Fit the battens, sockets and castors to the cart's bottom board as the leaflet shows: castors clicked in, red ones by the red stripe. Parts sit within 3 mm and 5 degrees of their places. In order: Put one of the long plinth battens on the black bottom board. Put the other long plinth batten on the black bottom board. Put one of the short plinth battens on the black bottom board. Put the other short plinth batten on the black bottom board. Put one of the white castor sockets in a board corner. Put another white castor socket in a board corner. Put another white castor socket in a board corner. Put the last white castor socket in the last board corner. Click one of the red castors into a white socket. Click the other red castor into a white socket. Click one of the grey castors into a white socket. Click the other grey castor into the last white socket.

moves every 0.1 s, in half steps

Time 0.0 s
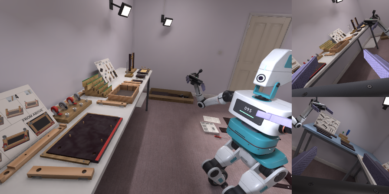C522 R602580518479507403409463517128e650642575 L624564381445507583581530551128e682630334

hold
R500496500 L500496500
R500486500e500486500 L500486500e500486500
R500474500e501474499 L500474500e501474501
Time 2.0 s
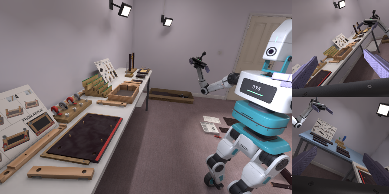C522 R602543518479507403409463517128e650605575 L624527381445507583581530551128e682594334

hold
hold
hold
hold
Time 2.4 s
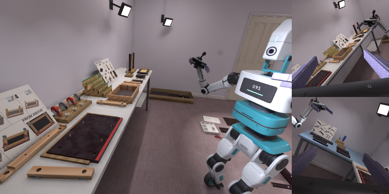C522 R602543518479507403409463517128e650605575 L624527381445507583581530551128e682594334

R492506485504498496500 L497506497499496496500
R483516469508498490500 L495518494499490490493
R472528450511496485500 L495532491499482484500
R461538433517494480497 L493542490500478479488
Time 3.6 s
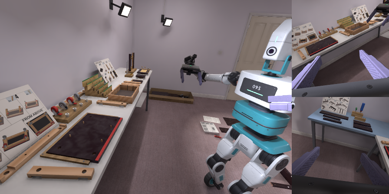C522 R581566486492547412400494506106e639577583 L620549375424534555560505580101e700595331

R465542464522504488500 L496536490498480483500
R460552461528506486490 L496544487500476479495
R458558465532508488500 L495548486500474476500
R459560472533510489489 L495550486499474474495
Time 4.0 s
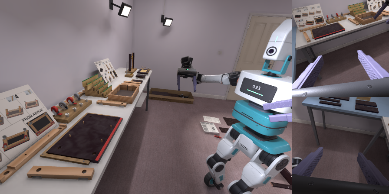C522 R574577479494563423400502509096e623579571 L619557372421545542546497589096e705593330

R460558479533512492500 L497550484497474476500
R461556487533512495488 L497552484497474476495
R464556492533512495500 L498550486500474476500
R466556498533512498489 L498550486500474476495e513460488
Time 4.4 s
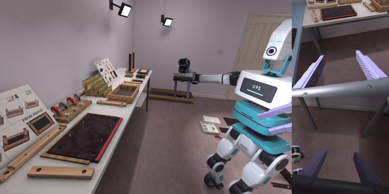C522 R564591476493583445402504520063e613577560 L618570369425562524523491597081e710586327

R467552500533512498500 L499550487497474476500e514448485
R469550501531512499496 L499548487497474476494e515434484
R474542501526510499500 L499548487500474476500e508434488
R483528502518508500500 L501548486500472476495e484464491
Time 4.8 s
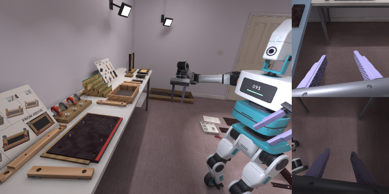C522 R558601476491593464404501528058e607575551 L618581366435576508501490600070e713572324

R491514502511504501500 L501548486500472476500
L499550487500474476495
L501550489499474474500
L503548489497474476495e442510507
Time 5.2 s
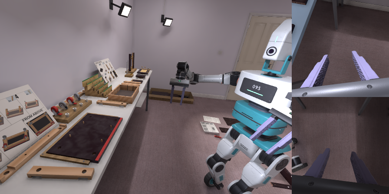C522 R557603476490594468404500529058e606574550 L618591363448586497481492598065e700575324

L503546489497474476500e453496505
L503546489498474477500e457494506
L502538493500480482500e466496507
L500526494501486486500e477496504
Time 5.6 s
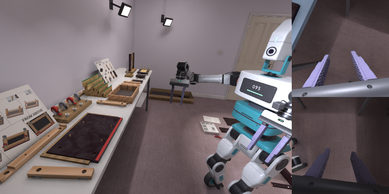C522 R557603476490594468404500529058e606574550 L618601361466593487461499592060e691574325

L502514496500492492500e489496502
L501506499e500498500
hold
hold
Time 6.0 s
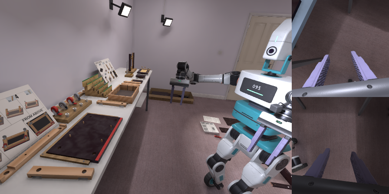C522 R557603476490594468404500529058e606574550 L618603360469594486459500591060e690574326

hold
B502500497
B506500490
B512500481
B519499471
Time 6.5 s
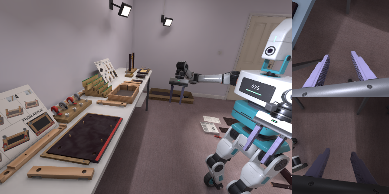C522 R555602480489594468405500532058e606574552 L613603362468594487462500592060e683574325

R499502501500502500500 L497500503 B525499461
B530499453
B535499446
R499500501 L497500500 B539498439
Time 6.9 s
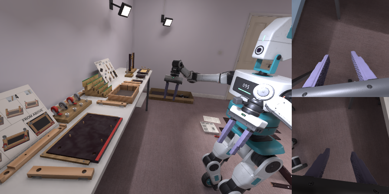C522 R548603495485594470410499544058e607574562 L591603372467594491473500596060e651574327

B542497433
B545497429
R501500501 B547497425
B549496423
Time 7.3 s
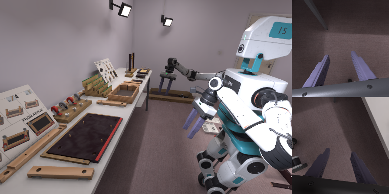C522 R539602529478594474423499564058e612574578 L550603398466594499497500600060e602574339

B550496422
L500500503 B549496422
B548497423
B547497426
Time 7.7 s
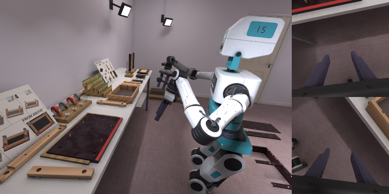C522 R538603563472594480441500581058e621574593 L517603434467594507521500598060e554574364

B545497430
B541497435
B537498441
L503498497 B533498448
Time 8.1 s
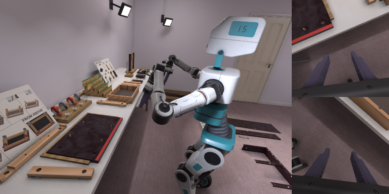C522 R544603592469594486459500591058e631574604 L497603469469594514541500591060e518574393

B528499456
R499500499 B522499465
L500500497 B517500473
B511500483
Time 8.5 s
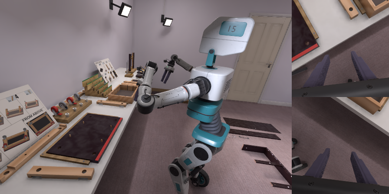C522 R549603607467594490470500595058e637574609 L489603491471594517551500586060e501574412

R499500499 L500500497 B505500493
B503500502
B507500512
B514500522
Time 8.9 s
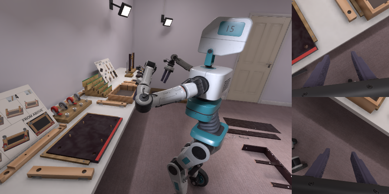C522 R548603608467594490470500595058e635574611 L488602492471594518552500586060e500574413

R496502501 B520501531
L497500500 B526501539
R499500499500498500500 B531501547
R497500500 L499500499 B536502555
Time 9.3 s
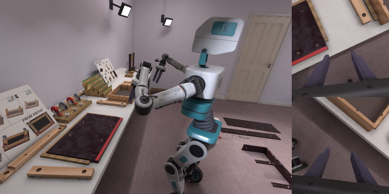C522 R523603605469594486458500591058e611574618 L478602482469594514540500592060e500574406

B540503562
L499502499500498500500 B544503567
R499500499 B546503572
L500502500 B548503575
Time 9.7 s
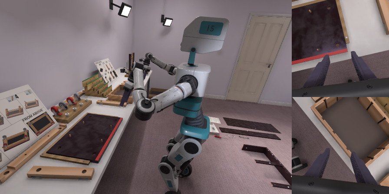C522 R483603594473594480440500580058e566574624 L465602464466594507520500598060e502574394

B550503577
B550504578
B550504578
B549504577
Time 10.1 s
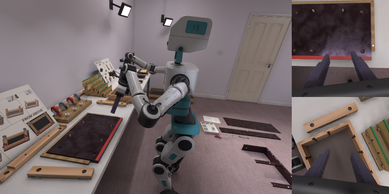C522 R441603570478594474422500563058e514574619 L454603439466594499496500600060e508574380

B548503575
B545503571
B542503565
B538502559
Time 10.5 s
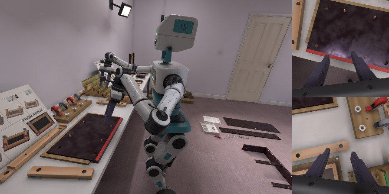C522 R408603540485594470410500544058e469574604 L451603415467594491474500596060e515574369

B534501553
B529501546
B524501537
R501498501 B518501528
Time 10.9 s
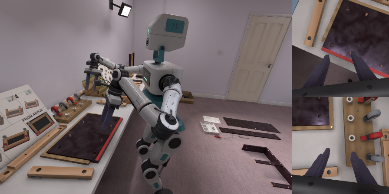C522 R391603516489594468405500531058e441574589 L451603399469594487460500592060e522574364

L500498503 B512500519
B506500510
R501500504 B502500506
L500500500 B500500512
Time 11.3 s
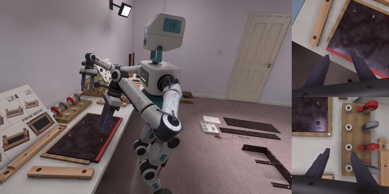C522 R387603510491594467404500527058e435574584 L452603395469594485456500590060e524574362

L500500500500502500500 B499500525
R502500496 B500500538
L503500497500500500500 B500500549
R500500497 B500500558
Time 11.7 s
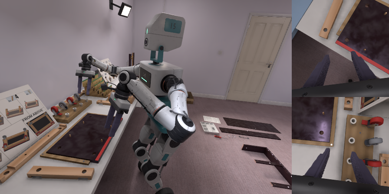C522 R387603497493594466402500518058e426574573 L461603389471594483449500586060e539574362

B500500565
B501500570
R499500499 B500500573
B500500574
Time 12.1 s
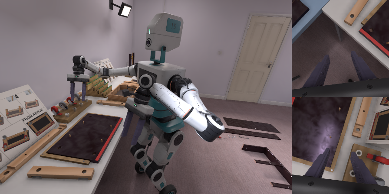C522 R392603462502594466400500495058e413574548 L489603374476594476430500572060e568574366

B500500573
B500500569
B500500563
L500500500 B500500555
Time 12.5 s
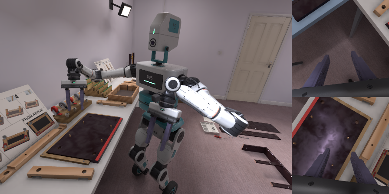C522 R403603433509594467404500473058e405574521 L517603368481594472416500555060e596574377

B500500545
B500500534
R500500503 B500500523
L497500500 B500500510
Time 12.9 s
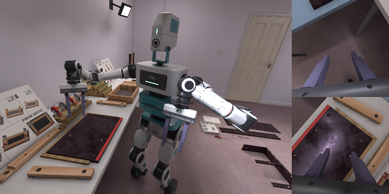C522 R411603419512594468407500463058e403574506 L531603367484594470411500546060e609574385

R497500503
hold
hold
L500500500
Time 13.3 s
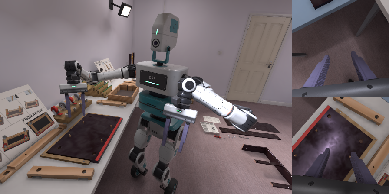C522 R411603419512594468407500463058e403574506 L532603367485594470411500545060e609574385

hold
hold
R488506495500504500500
R471514489499510499500
R449526479497518500500
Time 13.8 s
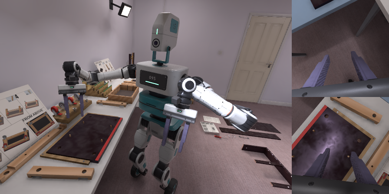C522 R408604417512594467406500466058e403574506 L532603367485594470411500545060e609574384

R431536474497524500500
R421540469497528500500
R415542469494530500500
R415542469494530500500
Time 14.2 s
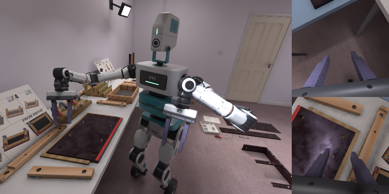C522 R391613411505593463401500486058e404576504 L532603367485594470411500545060e609574385

R415540469496530501500
R417538467496530501500
R424536469494526503500
R442528477496520501500
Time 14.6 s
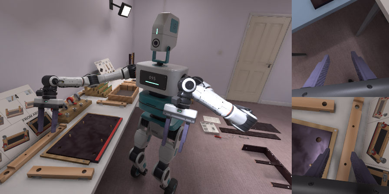C522 R373622404498592460400501507058e406576497 L532603367485594470411500545060e609574384

R463516485497514503500
R481506493
R495500497499502501500
hold
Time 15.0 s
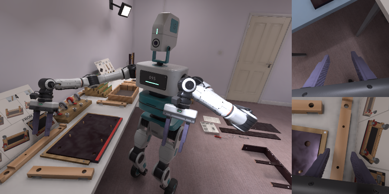C522 R368624402495591460401500513058e407576494 L532603367485594470411500545060e609574385

hold
R500516500
R500536500
R500550500
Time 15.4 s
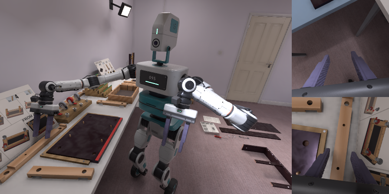C522 R368629402494591459401500513058e408578495 L532603367485594470411500545060e609574385

R500554500
R500544500
R500528500
R500512500
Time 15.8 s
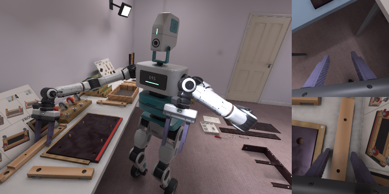C522 R368637402494591459401500513058e409582495 L532603367485594470411500545060e609574385

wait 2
R500500500500500500460
R500500500500500500460
R500500500500500500460
hold
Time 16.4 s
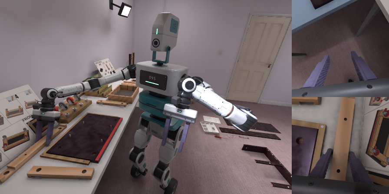C522 R368638402494591459401500513040e409582495 L532603367485594470411500545060e609574385

R500500500500500500461
hold
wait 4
R500488500
R503474503
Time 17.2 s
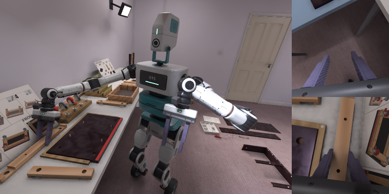C522 R368637402494591460401500514040e409582495 L532603367485594470411500545060e609574385

R516454518
R535442539
R552454561
R565476573
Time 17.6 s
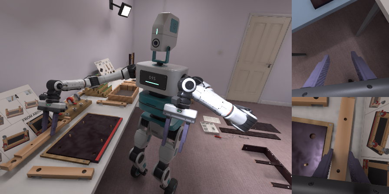C522 R375627410493591459401499514040e404581507 L532603367485594470411500545060e609574385

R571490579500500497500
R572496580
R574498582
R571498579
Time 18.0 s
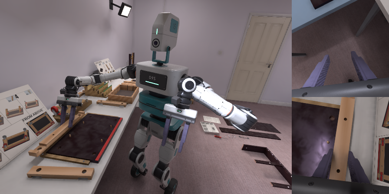C522 R391626428494591459401499514040e403582528 L532603367485594470411500545060e609574385

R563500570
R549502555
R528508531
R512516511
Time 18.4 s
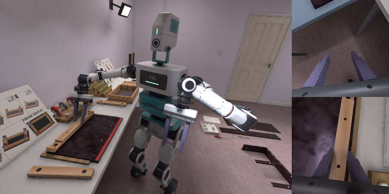C522 R401626439494591459401499514040e404579541 L532603367485594470411500545060e609574385

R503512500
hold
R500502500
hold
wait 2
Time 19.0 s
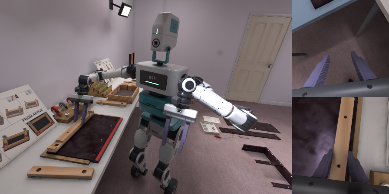C522 R401628440494591459401500514039e404579541 L532603367485594470411500545060e609574384

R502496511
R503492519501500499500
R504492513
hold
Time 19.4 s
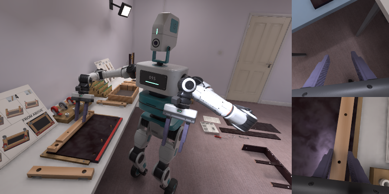C522 R402627442495592460401501514039e404577543 L532603367485594470411500545060e609574385

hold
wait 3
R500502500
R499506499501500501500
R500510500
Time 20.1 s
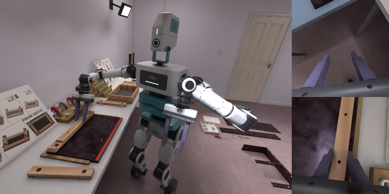C522 R402627442494592460401500514039e404578543 L532603367485594470411500545060e609574385

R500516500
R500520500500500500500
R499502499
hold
